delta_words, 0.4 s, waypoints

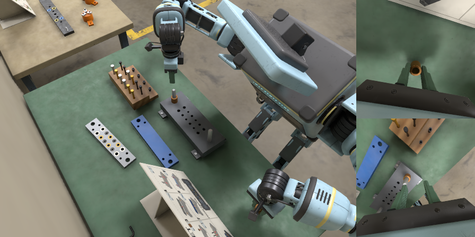R -47 857 796, 0 100 0, 4 0 100, 42. L 246 990 305, 0 100 0, -59 0 80, 27. Base. Camera 1028, -2 82 57, 100 3 0

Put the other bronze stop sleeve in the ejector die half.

R right 0 tipaway 0 L left 4 up 103 away 6 close 27
